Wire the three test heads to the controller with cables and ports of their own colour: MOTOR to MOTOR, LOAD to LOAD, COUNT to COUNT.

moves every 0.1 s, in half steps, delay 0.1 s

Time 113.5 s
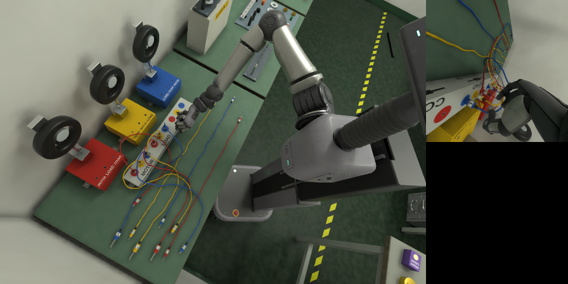C567 R495695346419558508494506400014t514521591i514558591m505537562r492534556e570614400

R560490508525478455500
R560492508525478455500
R560492508525476455500e514474498
R560492508525476455500
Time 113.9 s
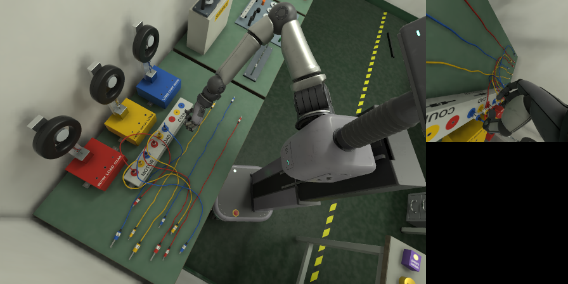C567 R505694347433574507509518402014t514521591i514558591m505537562r492534556e575608401

R560492508525476455500
R562494506523476456500
R562494508523476458500
R564496508523476458500
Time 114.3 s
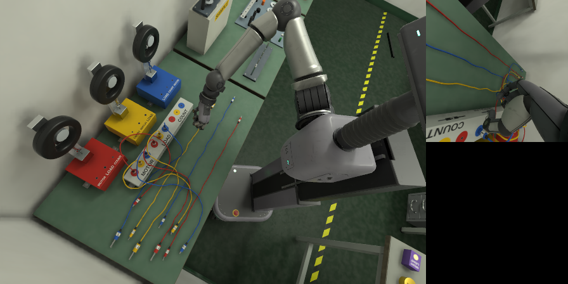C567 R515693348451587511526526407014t514521591i514558591m505537562r492534556e575604399

R566496509525476457500
R568498509525476455500
R570500509523476456500
R575504510523474456500
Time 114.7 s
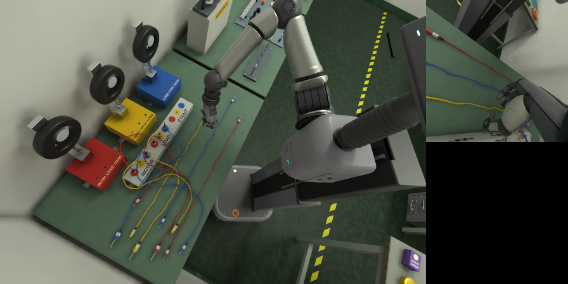C567 R526693350470594517544530415014t514521591i514558591m505537562r492534556e573599396

R581506513521474458500
R589510514521472458500
R602516518519472458500
R615524521517470459500
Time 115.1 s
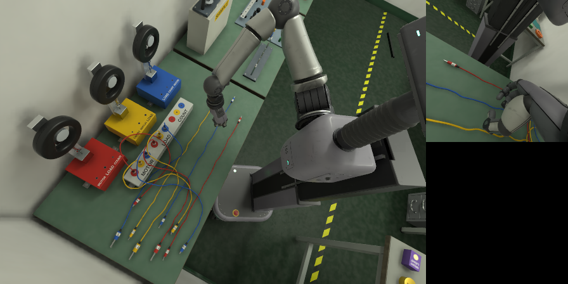C567 R538694352489596525562527426014t514521591i514558591m505537562r492534556e568596391

R626534526515468459500e476510488
R631544529514468459500e467520487
R618560527514468459500e446540479
R595574525516468461500
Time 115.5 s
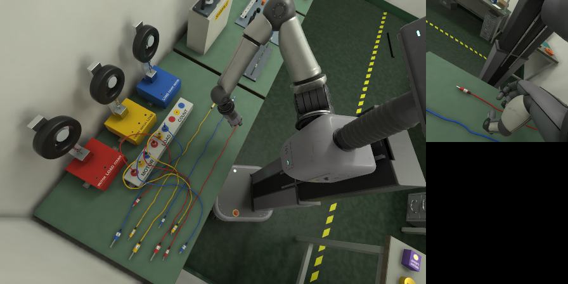C567 R557699357505594533578517440014t514521591i514558591m505537562r492534556e564597389

R562582518518472463500
R533582513517476467500
R515568508514482475500
R507550503509488482500
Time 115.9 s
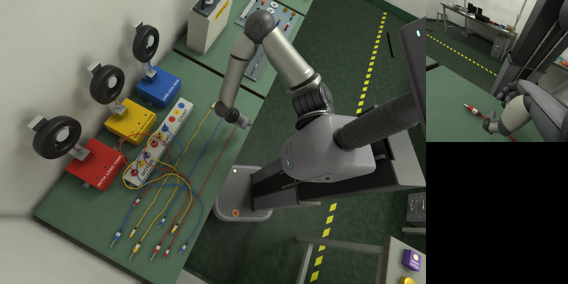C567 R569711361518588543589505454014t514521591i514558591m505537562r492534556e551607382

R504528501
hold
hold
hold
